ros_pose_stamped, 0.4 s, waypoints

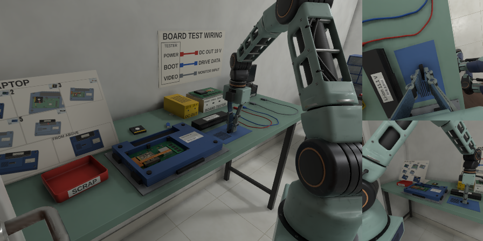R 345 -426 22, 0 0 -100, -94 34 0, 11. Base. Camera 122 442 440, 44 -80 -42, -87 -49 3
pose: {position: {x: 0.3455, y: -0.4258, z: 0.0216}, orientation: {x: 0.574, y: -0.819, z: 0.001, w: 0.002}}
gripper: {position: 0.0110}
base: {forward: 0.0000, left: 0.0000, turn_left: 0.000}

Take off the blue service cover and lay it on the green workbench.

pose: {position: {x: 0.3452, y: -0.4254, z: 0.0213}, orientation: {x: 0.574, y: -0.819, z: 0.002, w: 0.001}}
gripper: {position: 0.0342}
